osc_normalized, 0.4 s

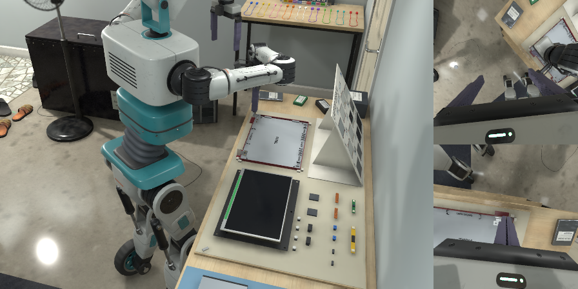R 501 -53 67, -1 0 -100, 82 57 -1, 1. L 475 119 313, 0 0 -100, 0 -100 0, 128. Base. Camera -660 -1162 1003, 53 62 -58, 77 -64 1

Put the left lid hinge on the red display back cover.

[-0.009, 0.017, -0.046, 0.000, 0.000, 0.000, 1.00, 0.000, 0.000, 0.000, 0.000, 0.000, 0.000, -1.00, 0.000, 0.000, 0.000]
